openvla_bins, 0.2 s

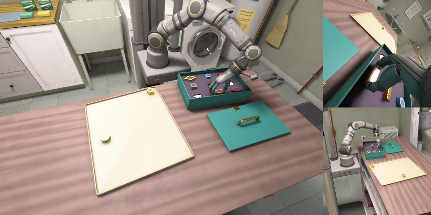R 278 -80 789, -1 63 77, -98 16 -14, 45, tips 13 10 105, 20 68 105, 5 68 105. Base. Camera 1478, 2 -65 -76

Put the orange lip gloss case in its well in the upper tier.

129 128 128 128 128 128 141 128 115 130 128 134 128 128 135 129 128 128 128
